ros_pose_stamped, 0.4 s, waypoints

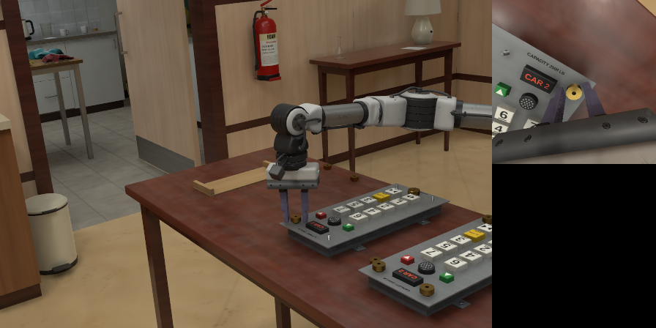R 869 -170 51, -1 0 -100, 85 -52 -1, 32. Base. Camera 1336 1007 585, -28 -91 -30, -95 32 -8
pose: {position: {x: 0.8692, y: -0.1700, z: 0.0510}, orientation: {x: -0.873, y: -0.489, z: 0.002, w: 0.003}}
gripper: {position: 0.0315}
base: {forward: 0.0000, left: 0.0000, turn_left: 0.000}

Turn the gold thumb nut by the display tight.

pose: {position: {x: 0.8701, y: -0.1700, z: 0.0511}, orientation: {x: -0.556, y: -0.831, z: -0.001, w: 0.004}}
